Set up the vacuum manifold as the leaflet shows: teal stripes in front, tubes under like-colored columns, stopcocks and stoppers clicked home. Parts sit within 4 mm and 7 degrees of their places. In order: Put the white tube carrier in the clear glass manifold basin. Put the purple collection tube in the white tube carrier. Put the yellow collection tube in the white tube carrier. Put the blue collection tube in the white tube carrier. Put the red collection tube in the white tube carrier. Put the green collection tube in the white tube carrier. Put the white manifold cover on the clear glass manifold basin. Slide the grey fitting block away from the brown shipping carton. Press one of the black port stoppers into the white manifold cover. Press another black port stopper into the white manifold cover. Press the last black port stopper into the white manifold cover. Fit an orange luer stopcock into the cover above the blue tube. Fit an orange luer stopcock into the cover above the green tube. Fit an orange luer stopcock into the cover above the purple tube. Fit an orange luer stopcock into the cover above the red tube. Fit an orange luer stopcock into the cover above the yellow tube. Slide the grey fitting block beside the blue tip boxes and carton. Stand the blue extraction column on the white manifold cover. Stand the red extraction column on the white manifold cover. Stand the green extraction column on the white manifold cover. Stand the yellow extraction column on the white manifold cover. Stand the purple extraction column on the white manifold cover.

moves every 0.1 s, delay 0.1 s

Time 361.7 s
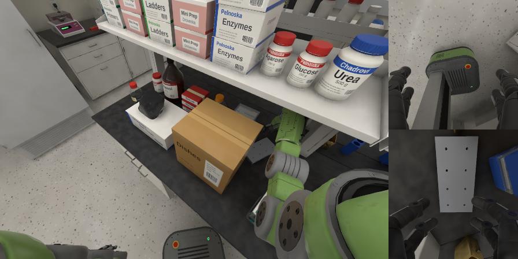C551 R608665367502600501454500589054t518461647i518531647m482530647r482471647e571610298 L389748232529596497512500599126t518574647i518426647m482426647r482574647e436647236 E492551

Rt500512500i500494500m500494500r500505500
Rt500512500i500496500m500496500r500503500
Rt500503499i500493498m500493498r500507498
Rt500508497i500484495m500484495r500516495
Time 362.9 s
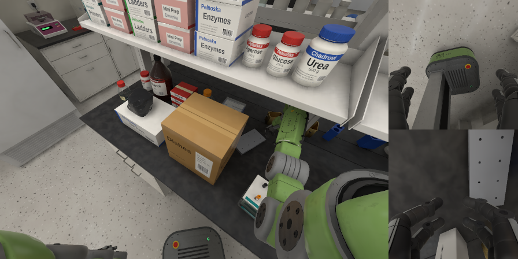C551 R608665365502600501454500589029t518477647i518522647m482523646r482477647e575611291 L390748231529596496512500599126t518574647i518426647m482426647r482574647e439647232 E492551

B435490440
B434490440
B437490442
B442491447
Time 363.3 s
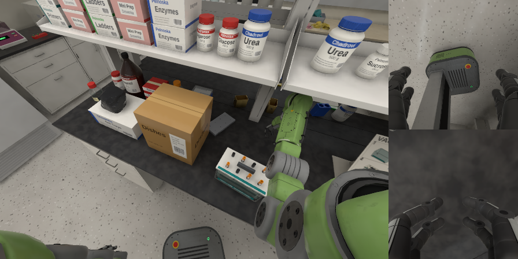C551 R607665367502600501454500589029t518477647i518523647m482523647r482477647e573610293 L389748233529596497512500599126t518574647i518426647m482426647r482574647e437647234 E492551

B450492454
B460493463
B472494474
B484497486
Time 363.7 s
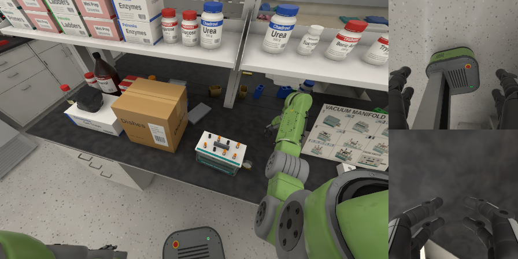C551 R607664368501600502454499589030t518477647i518523647m482523647r482477647e570611300 L389748234529596497512499599126t518574647i518426647m482426647r482574647e435648239 E492551

B494498495
B499495498
B498488496
B495481493
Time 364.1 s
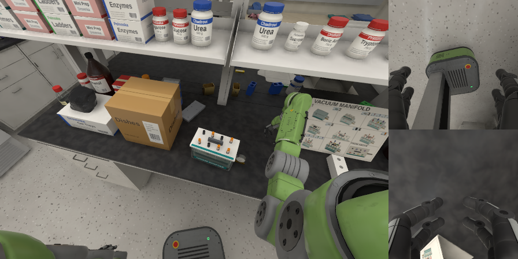C551 R608664367502600501454500589030t518477647i518523647m482523647r482477647e574610298 L390748233529596497512500599126t518574647i518426647m482426647r482574647e439647236 E492551

B492475491
B491470489
B489464487
B487458485
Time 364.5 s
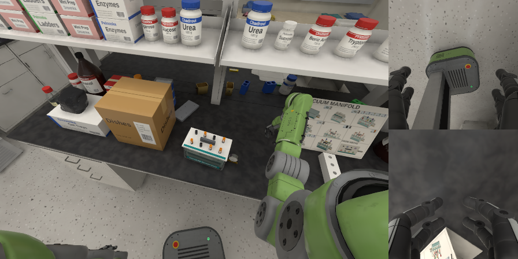C551 R608665367502600501454500589030t518477647i518523647m482523647r482477647e572611298 L390748233529596497512500599126t518574647i518426647m482426647r482574647e437647237 E492551

B486454483
B485450481
B483445479
R502500498500500500500 B482441478
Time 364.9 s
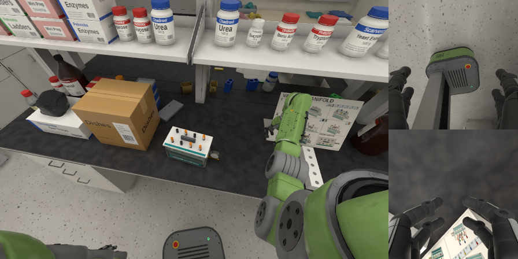C551 R608665367502600501454500589030t518477647i518523647m482523647r482477647e576610296 L390748232529596496512500599126t518574647i518426647m482426647r482574647e441647236 E492551

B481438477
B480436476
B479433475
B478432475
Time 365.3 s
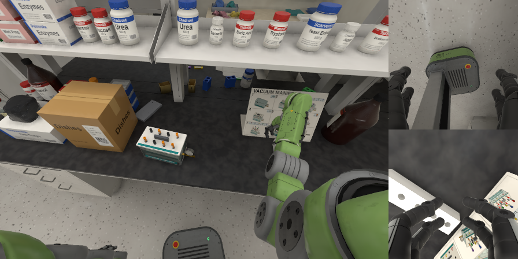C551 R608665366502600501454500589030t518477647i518523647m482523647r482477647e576611296 L389748232529596497512500599126t518574647i518426647m482426647r482574647e440647236 E492551

B478431475
B478431474
B479431474
B479432474
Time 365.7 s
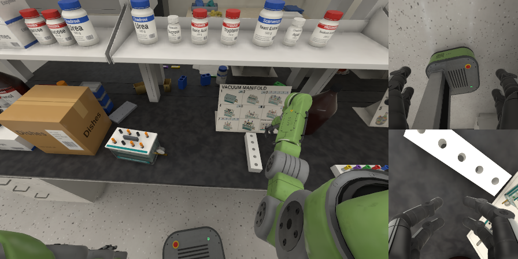C551 R608665367502600501454500589030t518477647i518523647m482523647r482477647e576611296 L389748232529596497512500599126t518574647i518426647m482426647r482574647e440647236 E492551

B479433475
B479436476
B480438477
B482441478
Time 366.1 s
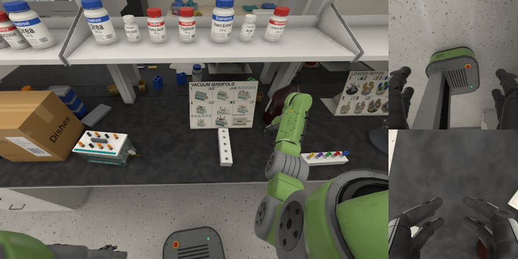C551 R607665366502600501454500589030t518477647i518523647m482523647r482477647e575610296 L389748232529596496512500599126t518574647i518426647m482426647r482574647e439647236 E492551

B483444479
B484449481
B486453483
B488458485
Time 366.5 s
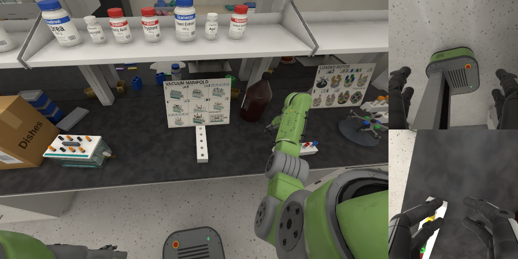C551 R607665367502600501454500589030t518477647i518523647m482523647r482477647e570610298 L389748233529596497512500599126t518574647i518426647m482426647r482574647e435647236 E492551

B489463486
B490470488
B492475491
B495481493
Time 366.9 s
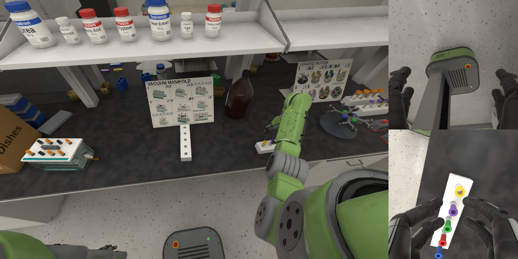C551 R607665367502600501454500589030t518477647i518523647m482523647r482477647e572611297 L389748233529596497512500599126t518574647i518426647m482426647r482574647e436647236 E492551

B497487495
hold
hold
hold
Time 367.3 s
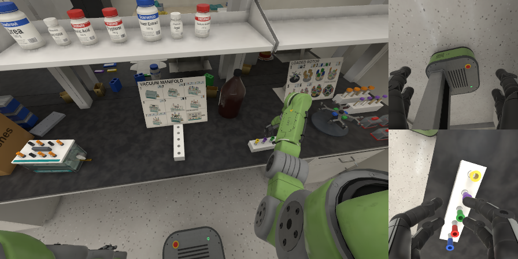C551 R607665367502600501454500589030t518477647i518523647m482523647r482477647e570610298 L388748233529596497512500599126t518574647i518426647m482426647r482574647e435647236 E492551

hold
hold
hold
hold
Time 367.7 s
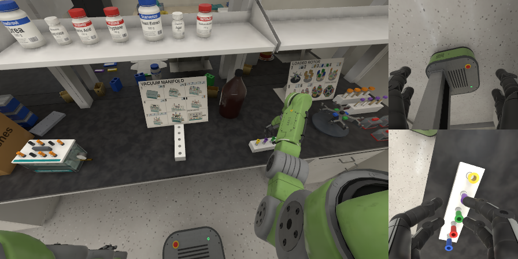C551 R608665367502600501454500589030t518477647i518523647m482523647r482477647e572611298 L390748233529596497512500599126t518574647i518426647m482426647r482574647e437647236 E492551

hold
hold
hold
R511497504503496496500
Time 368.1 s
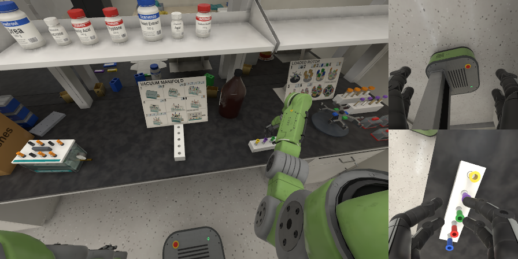C551 R608665367502600501454500589030t518477647i518523647m482523647r482477647e571610298 L389748233529596497512500599126t518574647i518426647m482426647r482574647e436647236 E492551

R524498509506492491500
R537500515509488485500
R544503517512485482500
R548502519515483481500
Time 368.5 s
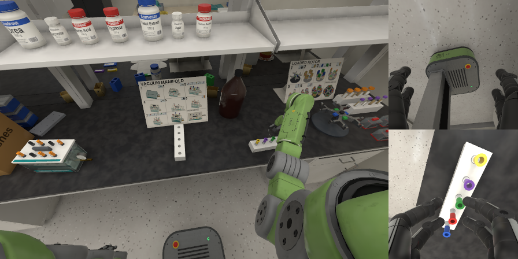C551 R622665373519597514440500580030t518477647i518523647m482523647r482477647e573613297 L389748233529596497512500599126t518574647i518426647m482426647r482574647e436647236 E492551

R547502518516483482500
R541501516514487486500
R533500512510491490500
R519499507
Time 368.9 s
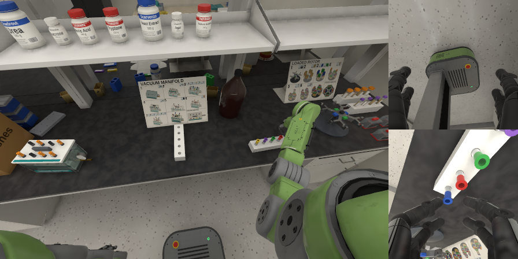C551 R638666380531589534427500568030t518477647i518523647m482523647r482477647e577618295 L389748233529596497512500599126t518574647i518426647m482426647r482574647e436647236 E492551

R506500502503498498500
hold
hold
hold
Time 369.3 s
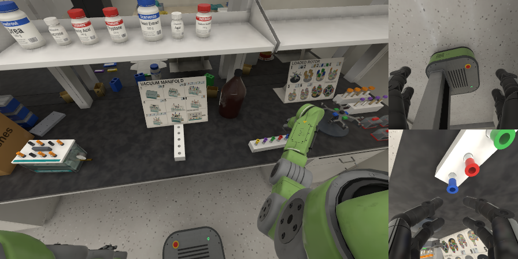C551 R641666381533587538425500566030t518477647i518523647m482523647r482477647e577618294 L389748233529596497512500599126t518574647i518426647m482426647r482574647e436647236 E492551

hold
R500500499
R500501500
R500501500
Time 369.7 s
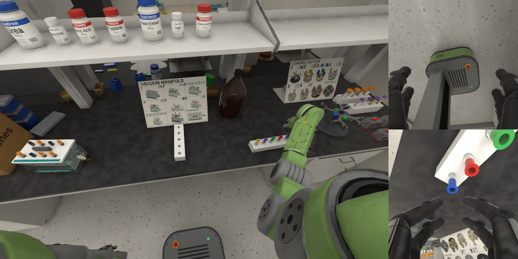C551 R641666381533587538425500566030t518477647i518523647m482523647r482477647e577618294 L389748233529596497512500599126t518574647i518426647m482426647r482574647e436647236 E492551

hold
hold
hold
R500509498500501500500
R501518498
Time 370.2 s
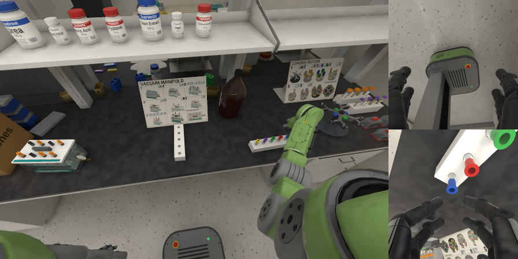C551 R641669381533587537426500567030t518477647i518523647m482523647r482477647e577619294 L389748233529596497512500599126t518574647i518426647m482426647r482574647e436647236 E492551

R500522498500501500500
R501518499t500503500i500497500m500497500r500503500
R500513499t500505500i500495500m500495500r500505500
R500507499t500505500i500495500r500506500
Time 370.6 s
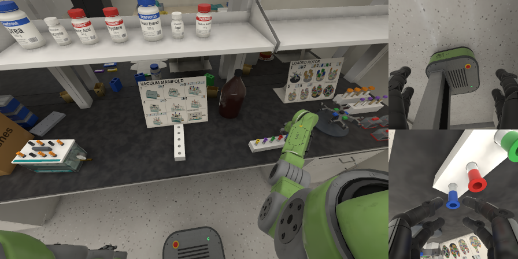C551 R641675381534587537426500567025t518480647i518520647m482521647r482479647e577620294 L389748233529596497512500599126t518574647i518426647m482426647r482574647e436647236 E492551

Rt500505500i500495500m500495500r500506500
Rt500505500i500495500m500495500r500506500
Rt500505500i500495500m500495500r500506500
Rt500505500i500495500m500495500r500506500
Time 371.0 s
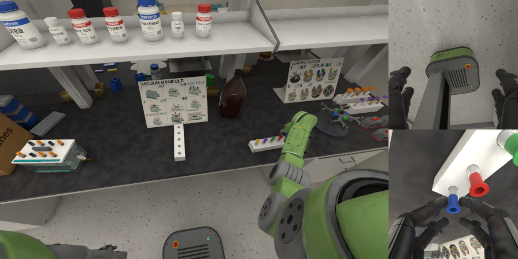C551 R641676381534587537426500567013t518486647i518515647m482515647r482486647e577621294 L389748233529596497512500599126t518574647i518426647m482426647r482574647e436647236 E492551

Rt500500499i500499500m500495500r500506500
Rt500499500m500495500r500506500
Rm500495500r500506500
Ri500500499m500495500
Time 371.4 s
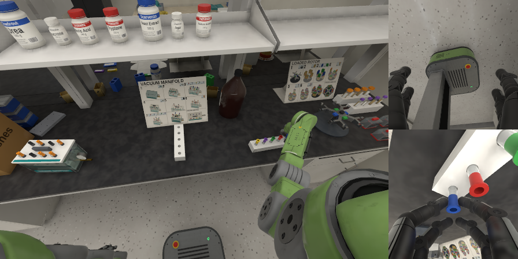C551 R641676381534587537426500567014t518485647i518515647m482509647r482494647e577621294 L389748233529596497512500599126t518574647i518426647m482426647r482574647e436647236 E492551

Rm500495500
Rt500505498i500492497m500494497r500507496
R499496499t500510496i500485495m500488494r500514493
R499492499t500513494i500481492m500484491r500518490
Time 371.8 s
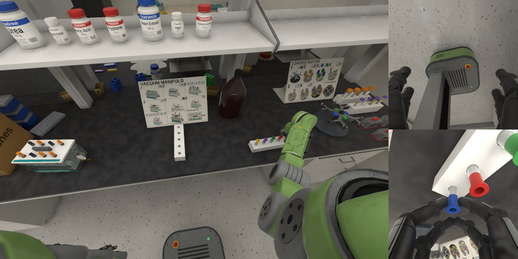C551 R641676381534587537426500567011t518486647i518513646m482507646r482495647e577621294 L389748233529596497512500599126t518574647i518426647m482426647r482574647e436647236 E492551

R500485499i500483493r500517491
R500480499t500512495
R500476499
R500478499
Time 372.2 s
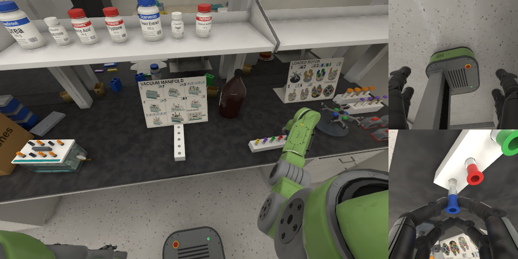C551 R641669381534587537426500567010t518487646i518513646m482506646r482496646e577619294 L389748233529596497512500599126t518574647i518426647m482426647r482574647e436647236 E492551

R500485499
hold
hold
hold
R495488498
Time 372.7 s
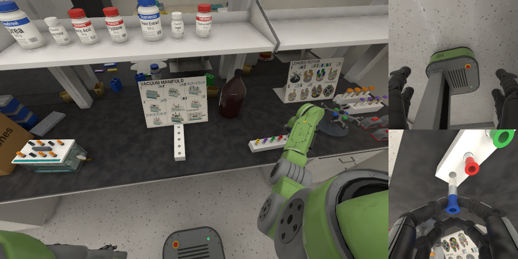C551 R641665381534587537426500567010t518487646i518513646m482506646r482496646e577618294 L389748233529596497512500599126t518574647i518426647m482426647r482574647e436647236 E492551

R488475497500501500500
R478466496500502499500
R470464495500503500500
R463467494500504500500e482494495
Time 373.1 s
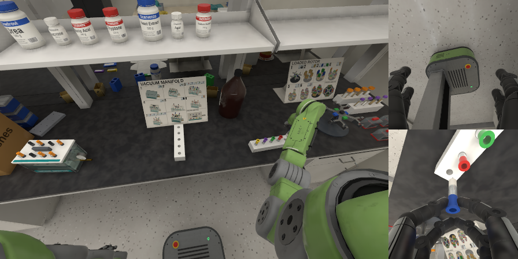C551 R633653380535586537428500569010t518487646i518513646m482506646r482496646e573618293 L389748233529596497512500599126t518574647i518426647m482426647r482574647e436647236 E492551

R459473495499504500500
R461483495499504500500
R468491497
R482497498
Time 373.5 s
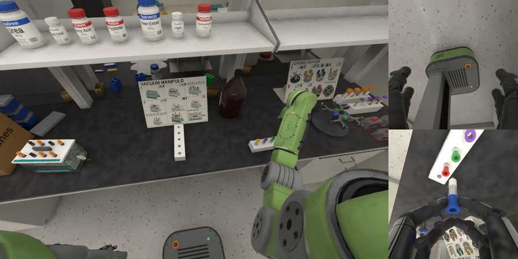C551 R620645379537586535431500572010t518487646i518513646m482506646r482496646e565617291 L390748233529596497512500599126t518574647i518426647m482426647r482574647e437647236 E492551

hold
R500500499500501501500
hold
hold
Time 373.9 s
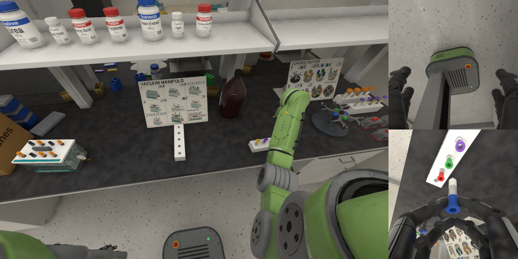C551 R616645379537586534432500573010t518487646i518513646m482506646r482496646e565617290 L389748233529596497512500599126t518574647i518426647m482426647r482574647e436647236 E492551

hold
B501504502
B504511505
B507521510
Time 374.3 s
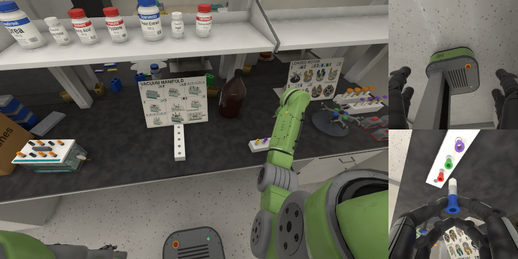C551 R616645379536587534432500573010t518487646i518513646m482506646r482496646e563617291 L388748233529596497512500599126t518574647i518426647m482426647r482574647e435647237 E492551

B509529514
B511537518
B513544521
B515550524
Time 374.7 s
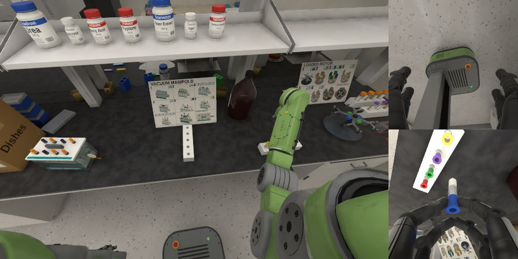C551 R615645379537587534432500573010t518487646i518513646m482506646r482496646e560617291 L388748233529596497512500599126t518574647i518426647m482426647r482574647e432647236 E492551

B516555526
B518560528
R500499498 B519564530
B519566532
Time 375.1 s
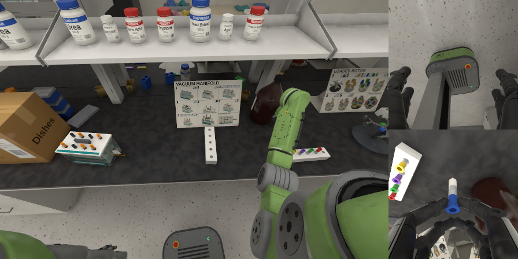C551 R616645379536587534432500573010t518487646i518513646m482506646r482496646e564617290 L389748233529596497512500599126t518574647i518426647m482426647r482574647e436647236 E492551

B519568533
B519568532
B520567532
B519564531
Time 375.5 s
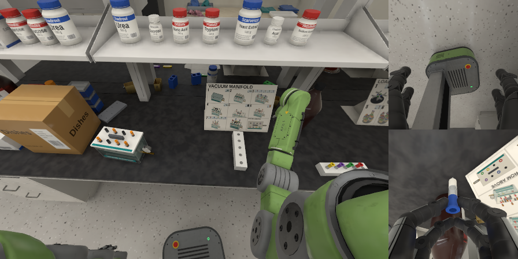C551 R617645378537586534432500573010t518487646i518513646m482506646r482496646e561617291 L390748232529596497512500599126t518574647i518426647m482426647r482574647e433647236 E492551

B518561529
B517557527
B516552525
B513545522
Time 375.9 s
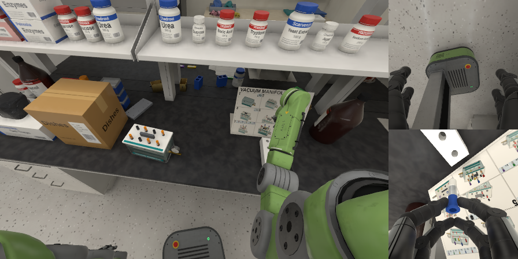C551 R617645378537586534432500573010t518487646i518513646m482506646r482496646e565617290 L390748232529596497512500599126t518574647i518426647m482426647r482574647e437647236 E492551

B511539519
B509531515
Rt500511496i500482492 B507523511
B505514507
